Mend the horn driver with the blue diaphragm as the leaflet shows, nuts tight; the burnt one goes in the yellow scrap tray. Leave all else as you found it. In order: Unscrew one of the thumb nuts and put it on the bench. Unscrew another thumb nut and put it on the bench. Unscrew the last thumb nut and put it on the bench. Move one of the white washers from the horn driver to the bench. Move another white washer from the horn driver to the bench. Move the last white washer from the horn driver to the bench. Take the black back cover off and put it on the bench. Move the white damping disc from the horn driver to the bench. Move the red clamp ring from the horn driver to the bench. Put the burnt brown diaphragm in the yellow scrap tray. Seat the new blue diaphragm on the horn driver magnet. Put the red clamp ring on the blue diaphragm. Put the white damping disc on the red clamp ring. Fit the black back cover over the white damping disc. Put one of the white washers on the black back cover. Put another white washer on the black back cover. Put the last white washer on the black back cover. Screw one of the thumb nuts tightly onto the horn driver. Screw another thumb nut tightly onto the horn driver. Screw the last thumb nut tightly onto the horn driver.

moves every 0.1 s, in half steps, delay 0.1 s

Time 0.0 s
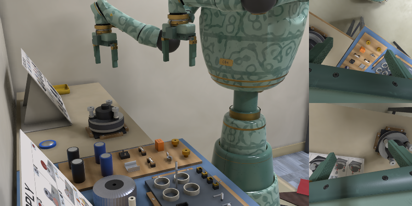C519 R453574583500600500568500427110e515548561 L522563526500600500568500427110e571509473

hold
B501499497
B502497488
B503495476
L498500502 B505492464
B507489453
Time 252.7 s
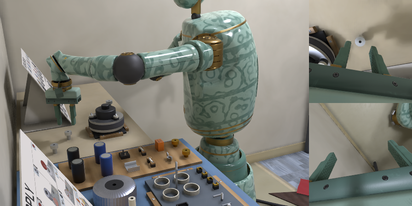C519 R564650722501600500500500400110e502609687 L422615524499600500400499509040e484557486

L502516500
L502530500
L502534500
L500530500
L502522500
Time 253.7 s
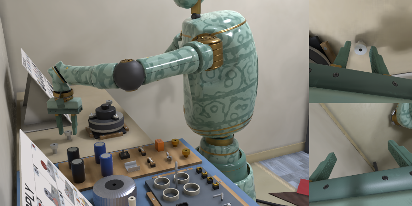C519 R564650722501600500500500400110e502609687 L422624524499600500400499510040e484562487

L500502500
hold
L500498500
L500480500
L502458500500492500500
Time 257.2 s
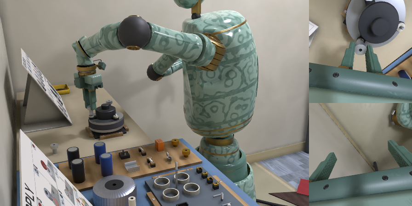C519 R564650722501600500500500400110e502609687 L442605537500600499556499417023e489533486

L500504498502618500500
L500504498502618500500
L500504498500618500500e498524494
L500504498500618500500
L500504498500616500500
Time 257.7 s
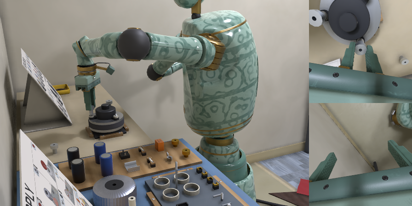C519 R564650722501600500500500400110e502609687 L442605537499600500456499410023e488540483

L500504498500616498500
L500504498500618498500
L500504498500618500500
L500504498500618500500
L500504498500616500500
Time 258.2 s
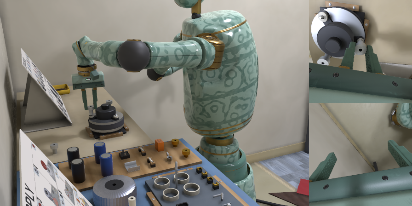C519 R564650722501600500500500400110e502609687 L442605537499600499400499495023e488548482

L500504498500616500500
L500504498500616498500
L500504498500618498500
L500504498500618500500
L500502498500618500500
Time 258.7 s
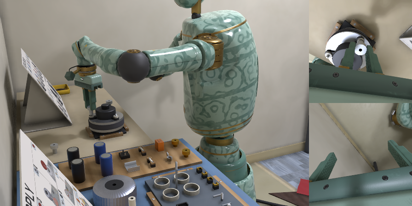C519 R564650722501600500500500400110e502609687 L442605537500600500438500578023e488554481

L500502498500618500500
L500502500500616500500
L500502498500616500500
L502502498500618500500
L502502498500618500500
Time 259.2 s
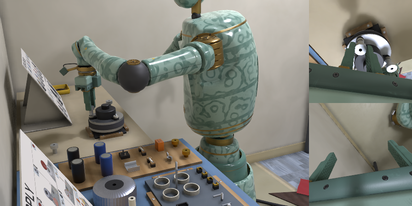C519 R564650722501600500500500400110e502609687 L442605537499600500537500593023e487562482

L502502498500618500500
L502502498500610500500
L502502498500570500500
hold
hold
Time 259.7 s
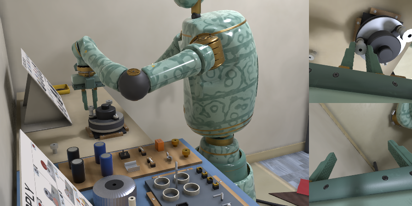C519 R564650722501600500500500400110e502609687 L442605537499600500594501534023e487569484

hold
L502502498500502500510
hold
L500500498500500500500
hold
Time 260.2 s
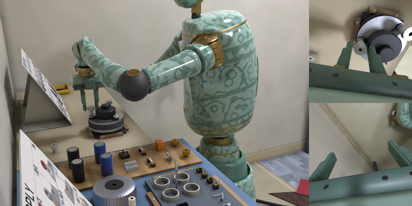C519 R564650722501600500500500400110e502609687 L442606537499600500594501534033e487569484

L500498502500474500500
L502496502500430500500
L502496500500398500500
L500498500500386500500
L500498500500384500500
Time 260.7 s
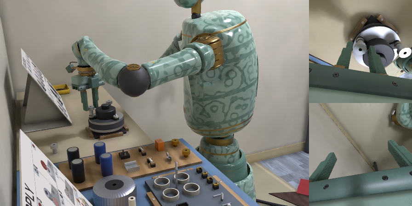C519 R564650722501600500500500400110e502609687 L442605537500600500555501584033e487563482

L500498500500384500500
L502498500500384500500
L502498500500384500500
L500500500500386500500
L500500500500386500500
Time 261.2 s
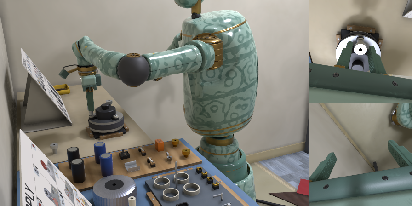C519 R564650722501600500500500400110e502609687 L442605537500600500454500589033e488556482

L500498500500384500500
L502498500500384500500
L502498500500386500500
L500500500500386500500
L500500500500384500500
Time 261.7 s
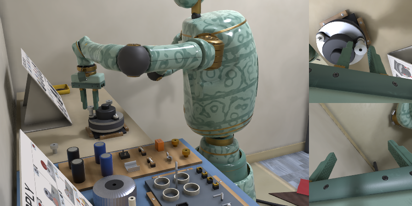C519 R564650722501600500500500400110e502609687 L442605537499600500401499514033e488550481

L500498500500384500500
L502498500500386500500
L502498500500384500500
L502498500500384500500
L500498500500384500500
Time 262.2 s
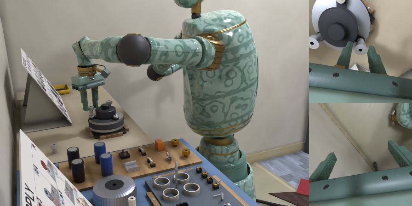C519 R564650722501600500500500400110e502609687 L442605537499600500448499414033e488541483

L500500500500386500500
L500500500500386500500
L502498500500384500500
L502498500500384500500
L500498500500386500500e505462514
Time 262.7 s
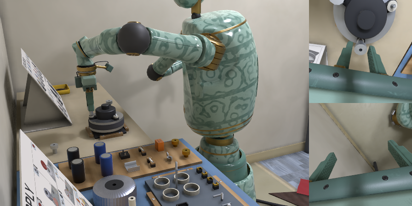C519 R564650722501600500500500400110e502609687 L442605537500600499549500413033e489534485

L500498500500386500500
L500498498500410500500
L502500500500454500500
hold
hold
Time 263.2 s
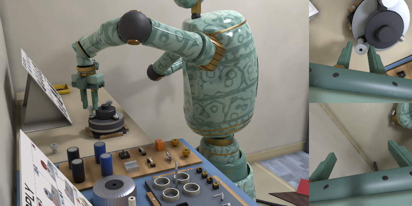C519 R564650722501600500500500400110e502609687 L442605537500600500591500458033e489528488

L500498500
L500498500500500500467
hold
hold
hold
L500500500500526502500
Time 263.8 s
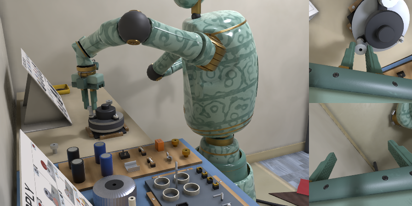C519 R564650722501600500500500400110e502609687 L442605537500600500591500458023e489528488

L500500500500572500500
L500500500500604500500
L502500500502614500500
L502500500502616500500
L502500500500614500500
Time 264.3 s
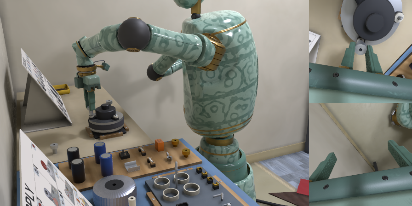C519 R564650722501600500500500400110e502609687 L442605537500600499537500407023e489535484

L502500500500616500500
L502500500502616498500
L502500500500616498500
L502500500500616500500
L502500500502614500500
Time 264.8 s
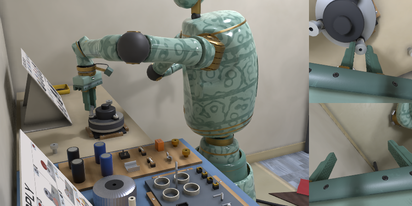C519 R564650722501600500500500400110e502609687 L442605537500600499437499422023e488544482

L502500500500614500500
L502500498500616500500e498522498
L502498498500616498500
L502498498500616498500
L500498498500614500500
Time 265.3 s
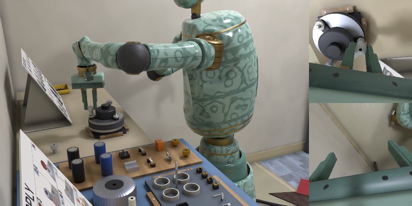C519 R564650722501600500500500400110e502609687 L442605537500600500401500517023e488551481

L500498498500616500500
L500498498500616500500
L500498498500616500500
L500498498500614500500
L500498500500616500500
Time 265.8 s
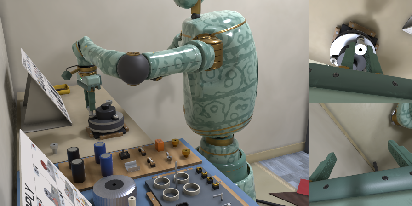C519 R564650722501600500500500400110e502609687 L442605537500600500466500594023e487558482

L500498500500616500500
L500498500500616500500
L500498500500614500500
L500498500500614500500
L500498500500616500500
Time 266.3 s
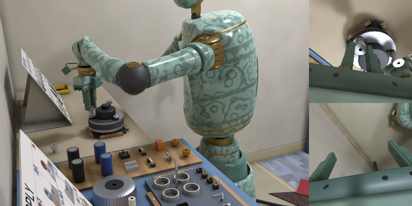C519 R564650722501600500500500400110e502609687 L442606537500600500565501576023e487566483

L500498500500590500500
L500498500500546500500
hold
hold
L500498500500500500510
